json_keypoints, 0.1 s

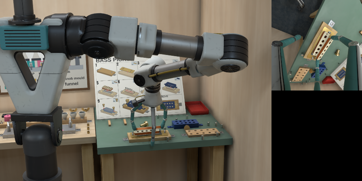R 415 -304 33, 27 9 -96, 93 23 28, 122, tips 0 -72 200, 56 32 199, -55 35 199. Base. Camera -1154 -473 653, 95 13 -27, 13 -99 -3
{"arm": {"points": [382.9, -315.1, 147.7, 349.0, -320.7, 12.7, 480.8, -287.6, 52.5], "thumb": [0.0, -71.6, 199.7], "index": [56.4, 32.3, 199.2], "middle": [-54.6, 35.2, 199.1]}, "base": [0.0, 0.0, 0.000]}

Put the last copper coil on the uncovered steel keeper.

{"arm": {"points": [383.1, -313.8, 146.7, 355.5, -317.1, 14.0, 473.3, -288.0, 48.8], "thumb": [0.0, -70.7, 199.4], "index": [41.6, 29.5, 199.6], "middle": [-40.0, 30.6, 199.6]}, "base": [0.0, 0.1, 0.000]}
